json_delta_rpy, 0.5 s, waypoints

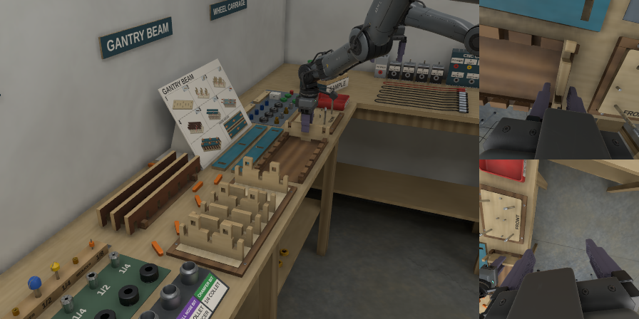R 534 -197 1125, 0 0 -100, -43 -90 0, 94. L 539 145 907, 0 0 -100, 64 -77 0, 32. Base. Camera -703 1037 1551, 80 -39 -46, -44 -90 -1

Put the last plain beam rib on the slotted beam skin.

{"right": {"position": {"x": 0.3, "y": 0.2, "z": 0.1}}, "left": {"position": {"x": 0.1, "y": 0.0, "z": 0.6}, "rotation": {"roll": -0.1, "pitch": 0.4, "yaw": -0.3}, "grip": 0.00}, "base": {"forward": 0.0, "left": -0.1, "turn_left": 0.0}}
